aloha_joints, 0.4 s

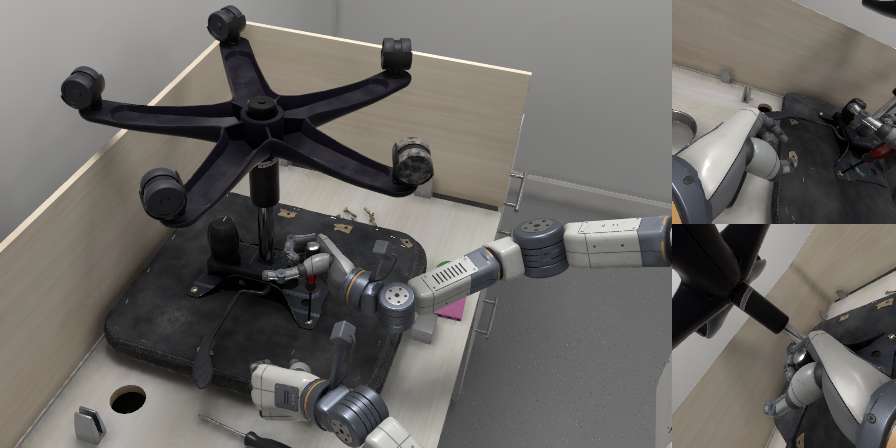R joints 64 10 -77 58 150 63 9, 714 -71 214, 94 35 1, 35 -94 0, 21, tips 15 -3 124, 20 32 80, 6 34 80, -9 30 75, -19 32 70. L joints 44 26 -34 77 46 -42 63, 640 78 137, 28 -77 -58, -94 -35 0, 15, tips 15 -26 125, 15 -68 125, 7 -43 74, -10 -40 66, -21 -39 59. Torso joints 500. Camera 344 779 1033, 23 -74 -63, -95 -32 3
[0.774, 0.449, -0.593, 1.351, 0.801, -0.737, 1.097, 0.15, 0.015, -0.026, 0.125, 0.015, -0.068, 0.125, 0.007, -0.043, 0.074, -0.010, -0.040, 0.066, -0.021, -0.039, 0.059, 1.122, 0.183, -1.348, 1.011, 2.625, 1.098, 0.149, 0.21, 0.015, -0.003, 0.124, 0.020, 0.032, 0.080, 0.006, 0.034, 0.080, -0.009, 0.030, 0.075, -0.019, 0.032, 0.070, 0.500]

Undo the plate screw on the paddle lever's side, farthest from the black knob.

[0.773, 0.449, -0.593, 1.350, 0.803, -0.736, 1.095, 0.15, 0.015, -0.026, 0.125, 0.015, -0.068, 0.126, 0.007, -0.043, 0.074, -0.010, -0.040, 0.066, -0.021, -0.039, 0.059, 1.150, -0.033, -1.313, 0.705, 2.611, 1.271, 0.167, 0.22, 0.015, -0.004, 0.124, 0.020, 0.032, 0.080, 0.006, 0.034, 0.080, -0.009, 0.030, 0.075, -0.017, 0.031, 0.070, 0.500]
